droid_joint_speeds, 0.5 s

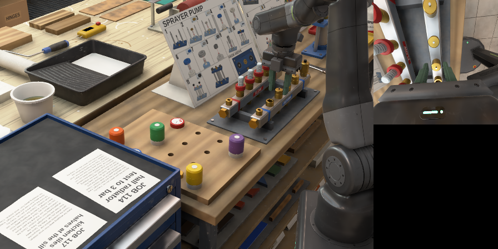R joints 55 28 90 0 62 -122, 267 -411 97, 0 -1 -100, -93 38 0, 37. Torso joints 408. Base. Camera 230 1045 846, 19 -83 -53, -97 -22 0

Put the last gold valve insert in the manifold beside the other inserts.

[-0.04, -0.15, -0.12, 0.00, 0.27, 0.03, 0.64, 0.000, 0.000, 0.000, 0.000]
